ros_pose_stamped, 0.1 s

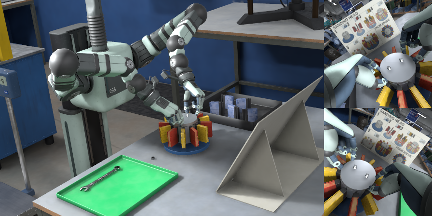R 456 -63 109, 1 37 -93, 100 -1 1, 15, tips 12 21 105, 12 59 105, 5 37 62, -8 28 56. L 458 31 111, 0 -36 -93, -100 1 0, 15, tips 11 -20 104, 12 -59 106, 5 -37 63, -8 -28 56. Base. Camera 1416 -1276 784, -60 71 -37, 79 61 -9
right_pose: {position: {x: 0.4559, y: -0.0634, z: 0.1091}, orientation: {x: -0.697, y: -0.691, z: -0.140, w: 0.130}}
right_gripper: {position: 0.0145}
right_thumb: {thumb_x: 0.0116, thumb_y: 0.0206, thumb_z: 0.1047}
right_index: {index_x: 0.0120, index_y: 0.0588, index_z: 0.1054}
right_middle: {middle_x: 0.0053, middle_y: 0.0367, middle_z: 0.0622}
right_ring: {ring_x: -0.0082, ring_y: 0.0277, ring_z: 0.0560}
left_pose: {position: {x: 0.4578, y: 0.0305, z: 0.1114}, orientation: {x: 0.692, y: -0.698, z: 0.129, w: 0.130}}
left_gripper: {position: 0.0153}
left_thumb: {thumb_x: 0.0108, thumb_y: -0.0200, thumb_z: 0.1042}
left_index: {index_x: 0.0119, index_y: -0.0591, index_z: 0.1056}
left_middle: {middle_x: 0.0054, middle_y: -0.0367, middle_z: 0.0627}
left_ring: {ring_x: -0.0081, ring_y: -0.0280, ring_z: 0.0562}
base: {forward: 0.0000, left: 0.0000, turn_left: 0.000}

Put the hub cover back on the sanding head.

right_pose: {position: {x: 0.4555, y: -0.0596, z: 0.1075}, orientation: {x: -0.694, y: -0.693, z: -0.142, w: 0.132}}
right_gripper: {position: 0.0108}
right_thumb: {thumb_x: 0.0145, thumb_y: 0.0229, thumb_z: 0.1044}
right_index: {index_x: 0.0131, index_y: 0.0557, index_z: 0.1051}
right_middle: {middle_x: 0.0053, middle_y: 0.0367, middle_z: 0.0623}
right_ring: {ring_x: -0.0082, ring_y: 0.0276, ring_z: 0.0560}
left_pose: {position: {x: 0.4572, y: 0.0262, z: 0.1099}, orientation: {x: 0.689, y: -0.700, z: 0.133, w: 0.132}}
left_gripper: {position: 0.0135}
left_thumb: {thumb_x: 0.0136, thumb_y: -0.0210, thumb_z: 0.1042}
left_index: {index_x: 0.0130, index_y: -0.0568, index_z: 0.1054}
left_middle: {middle_x: 0.0049, middle_y: -0.0366, middle_z: 0.0625}
left_ring: {ring_x: -0.0082, ring_y: -0.0279, ring_z: 0.0562}
base: {forward: 0.0001, left: 0.0000, turn_left: 0.000}
